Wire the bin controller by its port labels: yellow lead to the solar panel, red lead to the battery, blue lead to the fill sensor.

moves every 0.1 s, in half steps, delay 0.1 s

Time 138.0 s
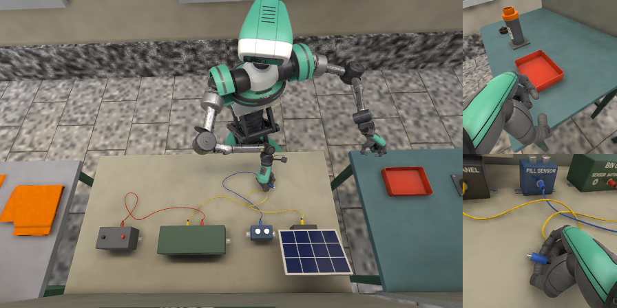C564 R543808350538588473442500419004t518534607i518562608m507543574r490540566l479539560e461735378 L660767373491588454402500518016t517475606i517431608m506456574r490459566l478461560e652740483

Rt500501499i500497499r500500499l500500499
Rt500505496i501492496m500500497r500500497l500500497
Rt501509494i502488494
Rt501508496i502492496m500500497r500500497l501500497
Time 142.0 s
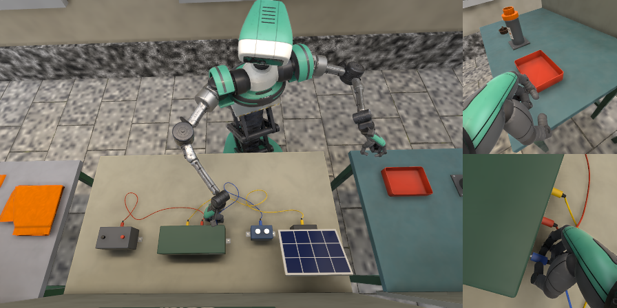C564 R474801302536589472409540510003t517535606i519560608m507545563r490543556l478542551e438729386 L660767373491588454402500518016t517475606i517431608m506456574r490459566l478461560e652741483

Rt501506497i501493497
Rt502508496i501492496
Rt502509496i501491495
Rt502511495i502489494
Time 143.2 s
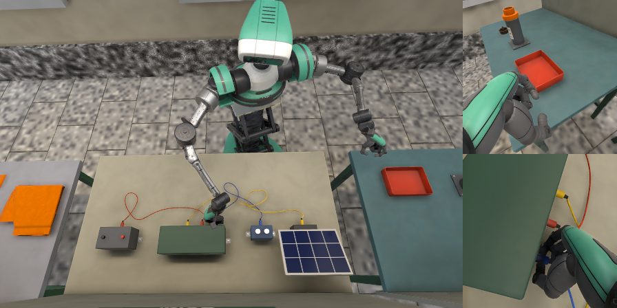C564 R474801301535589472409539511001t516537605i518560607m507545563r490543556l478542551e441730384 L660767373491588454402500518016t517475606i517431608m506456574r490459566l478461560e652741483

hold
hold
hold
R500500494t503508497i502490496
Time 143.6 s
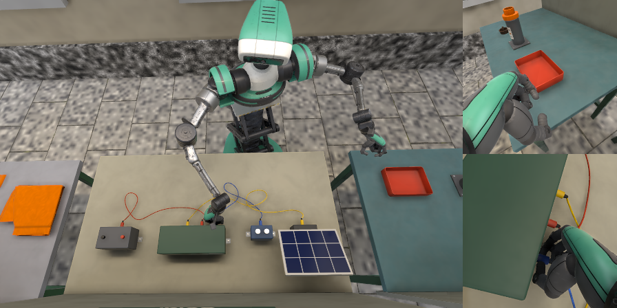C564 R474801300535589473409540512000t516537605i518560607m507545563r490543556l478542551e442730384 L660767373491588454402500518016t517475606i517431608m506456574r490459566l478461560e652741483

R500500497t500499500i500499500
R499500501i500501500
R500500503t500499500i500501499
R500500503t500498501i500501499
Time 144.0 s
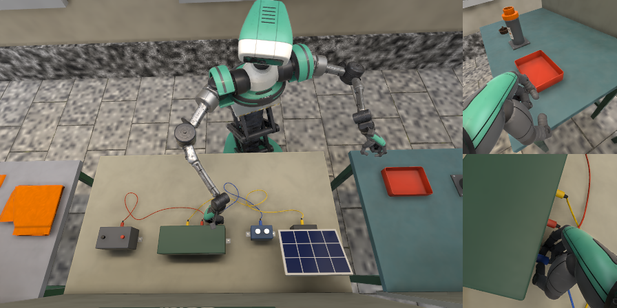C564 R474801301536589472409540512003t515535605i518562608m507545563r490543556l478542551e441730384 L660767373491588454402500518016t517475606i517431608m506456574r490459566l478461560e652741483

R499500504499500501500t500497501i500502500
R498500511487500502500t500496500i499503500
R497498519475498501500
R497498524469496501500t501498500i500502500m500499505r500499504l500498504
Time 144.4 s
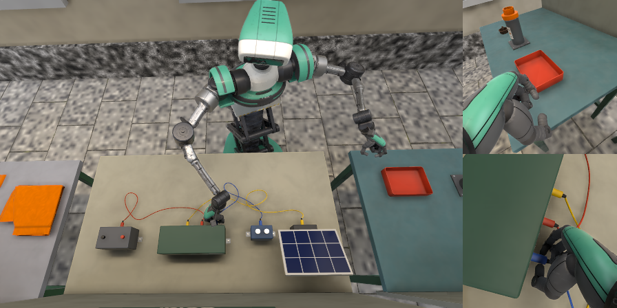C564 R474801302535588467409540509008t515531605i518564608m507545563r490543556l478542551e439729386 L660767372491588454402500518016t517475606i517431608m506456574r490459566l478461560e652741483

R497498524470496500500t502498501m500499506r500499503l500499503
R499500516482498499500m500500507r500498506l501498506
Rm500500506r500499504
Rt500499500m500500505l500500503
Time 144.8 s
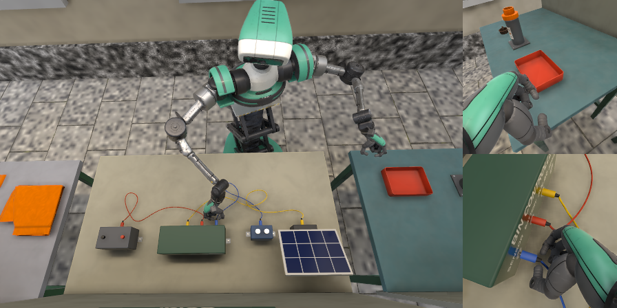C564 R473800305536581453409541500011t517529606i518565608m507544570r490541561l478539556e429729392 L660767373491588454402500518016t517475606i517431608m506456574r490459566l478461560e652741483

Rt500499500r500500502l500500502
Rt500503500i500497500m500500502r500499504l500500502
Rt500505500i500495500
R499500499i500495500r500500502
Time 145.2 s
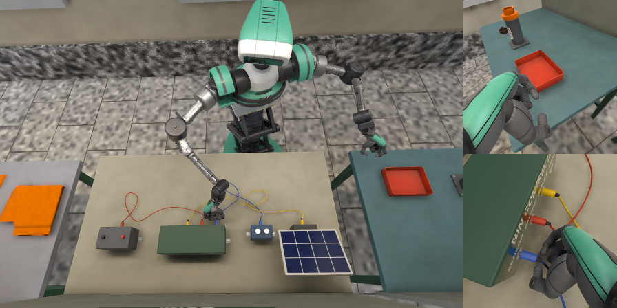C564 R473800305536581453409540500009t517530606i518564608m507544574r490540565l478539559e429729392 L660767373491588454402500518016t517475606i517431608m506456574r490459566l478461560e652741483

R499502499i501495500
Ri501495500
Rt501501500i501495500
R500498500t500502500i500495500
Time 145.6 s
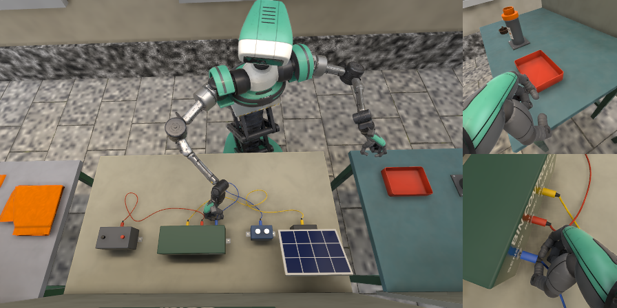C564 R473801305536581453409541500002t517534606i519557608m507544574r490540566l478539559e429730392 L660767373491588454402500518016t517475606i517431608m506456574r490459566l478461560e652741483

Rt500503500i500495500
R501496496t500501499i500498499
R503494494t501503499i501496498m500500498r500500498l501500498e503492497
R503492494t501503498m500500497r500500497e503492497
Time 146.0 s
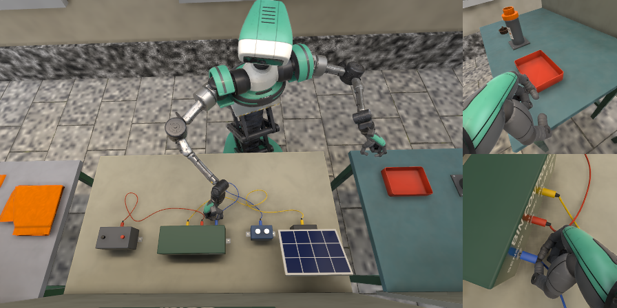C564 R473801305536581454409540500000t517535606i518555609m507544574r490540566l478539559e430730392 L660767373491588454402500518016t517475606i517431608m506456574r490459566l478461560e652741483

R503494494m500500497l501500497e501496499
Rt501504498i501495497m500500497r500500497
Rm500500497r500500497l500500498
R503496494499498499500m500500497r500500497l500500498
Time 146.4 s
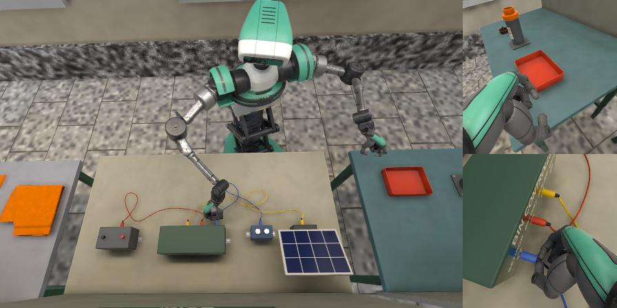C564 R473800305536581454409540501000t517535606i519555609m507544570r490540562l479539556e430729392 L660767373491588454402500518016t517475606i517431608m506456574r490459566l478461560e652741483

Rm500500497l500501498
Rm500500497r499501498l500501498
Rt501504499i501494497
R501496490t501508497i502490495l500501499
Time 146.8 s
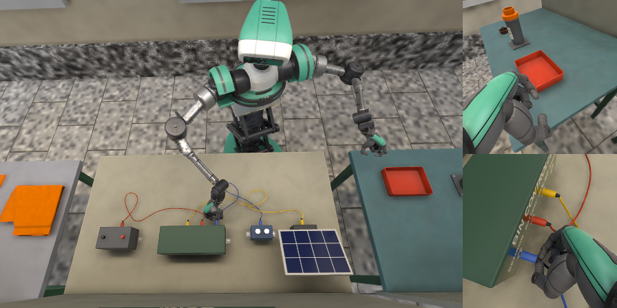C564 R473800305536581454409541500000t517536606i519555609m507544566r490540559l479540554e430729392 L660767373491588454402500518016t517475606i517431608m506456574r490459566l478461560e652741483

R502496486t502511495i503488493m500501499r500501499l500501499
R504494484m500501498r500501498l500501498
R505494480i503487492
R505494477m500500498r500501498
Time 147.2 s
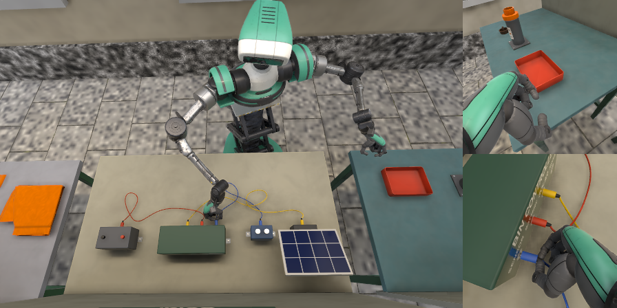C564 R473800305536581454409541500000t517538605i518555609m507545564r490541558l478542552e430729392 L660767373491588454402500518016t517475606i517431608m506456574r490459566l478461560e652741483

R505496480
R503494481r500501499
hold
hold
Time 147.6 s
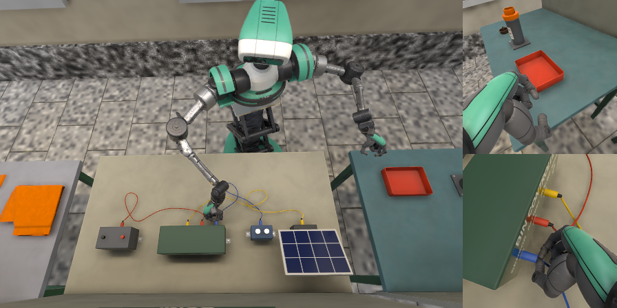C564 R473800304536581454409541500000t517538605i518555609m507545563r490542556l478542551e431729391 L660767373491588454402500518016t517475606i517431608m506456574r490459566l478461560e652741483

R501496487
R500496494499500499500
R500498500500500500500t501504498i502493495m500500502r500500502l501499501
R499500504t500495500i500505498m499499507r500499504l501497503
Rt500489502i499512499m499499507r500499506l501498507
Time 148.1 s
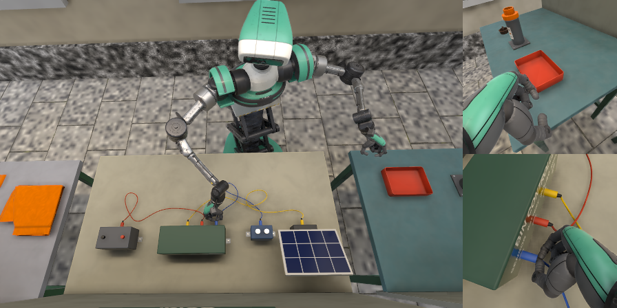C564 R473800304536581454409541501000t518538605i519555609m507545563r490542557l478541552e430729391 L660767373491588454402500518016t517475606i517431608m506456574r490459566l478461560e652741483

R500500503t499488502i498514500m500500506r500499504
Rt499491502i498509501m500500506l500500504
Rt500497500i499504500m500500504r500500502
Ri499502500l500500501
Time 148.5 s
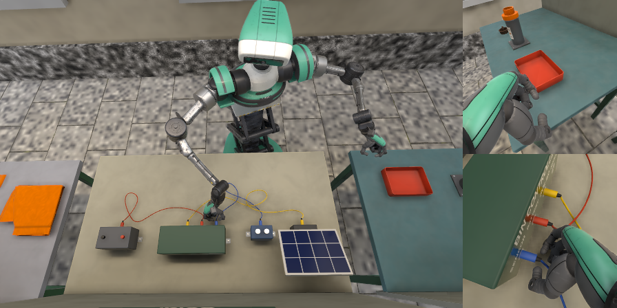C564 R473800304536581454409541500015t517526607i517568608m506544572r490541562l479539558e430729392 L660767373491588454402500518016t517475606i517431608m506456574r490459566l478461560e652741483

R499490510t499496499i499506499r500500502
R499464531t498491500i498512499r500500502
R498440555501496499500t498491501i498513499
R498430579500488497500i499507500r500499501
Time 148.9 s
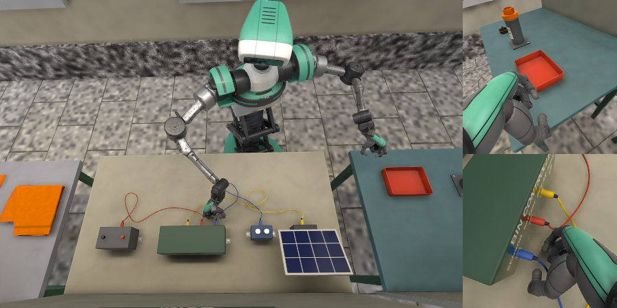C564 R473798307536581454409541500023t516521606i516574607m506544574r490541565l479539559e428728394 L660767372491588454402500518016t517475606i517431608m506456574r490459566l478461560e652741483

R499430593501480496500t500498500i500500501r500499501
R497430598501470493500i500497501
R497432595501462493500i500497500
R497434592502454491500
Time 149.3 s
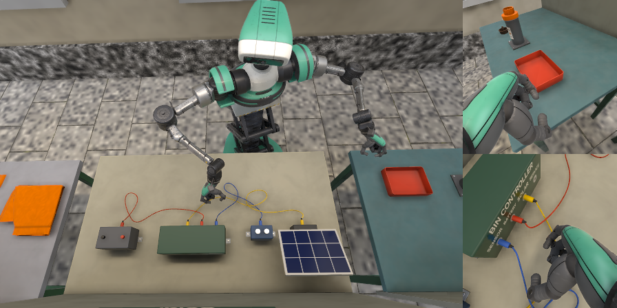C564 R473783326544580460411543488031t516516607i516580608m506544574r490540566l479539559e415725408 L660767373491588454402500518016t517475606i517431608m506456574r490459566l478461560e652741483

R498438582504452490500
R499448567502458491500
R499464548503470494500
R500482524503484497500
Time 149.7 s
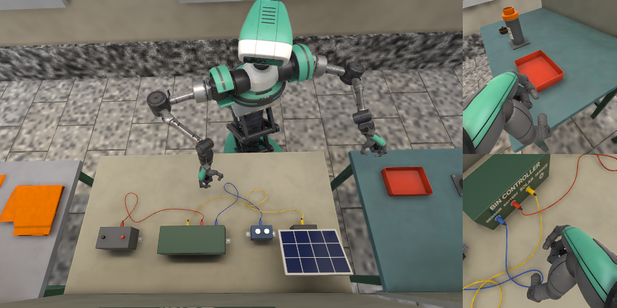C564 R473770344559577477421549462030t516516607i516578608m506544574r490540566l479539559e406724427 L660767373491588454402500518016t517475606i517431608m506456574r490459566l478461560e652741483

hold
hold
hold
hold
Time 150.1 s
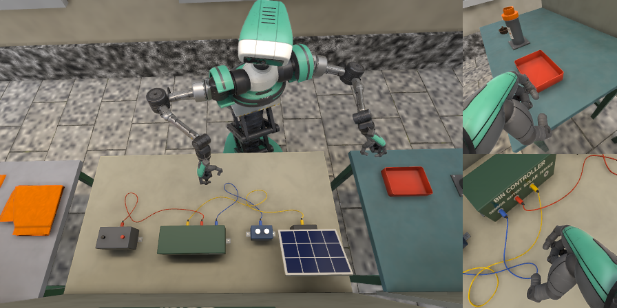C564 R473768347561577482425550457030t516516607i516578608m506544574r490540566l479539559e405724431 L660767373491588454402500518016t517475606i517431608m506456574r490459566l478461560e652741483

hold
hold
hold
hold
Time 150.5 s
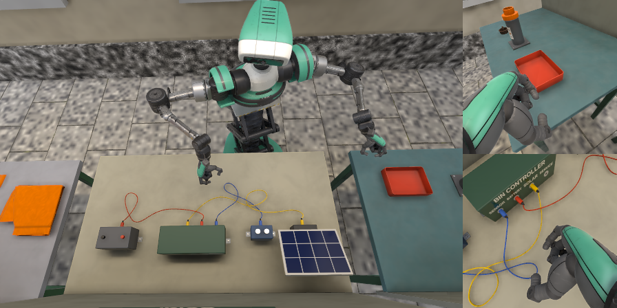C564 R473768347561577482425550457030t516516607i516578608m506544574r490540566l479539559e405724431 L660767373491588454402500518016t517475606i517431608m506456574r490459566l478461560e652741483

hold
hold
hold
hold
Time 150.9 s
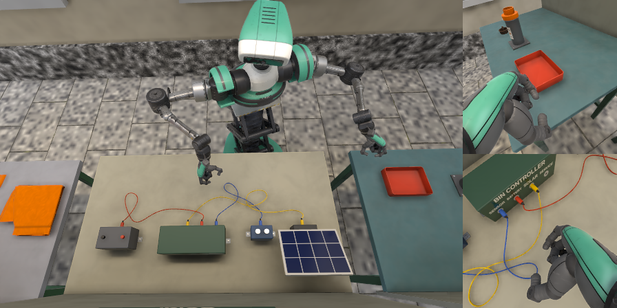C564 R473768347561577482425550457030t516516607i516578608m506544574r490540566l479539559e405724431 L660767373491588454402500518016t517475606i517431608m506456574r490459566l478461560e652741483

done
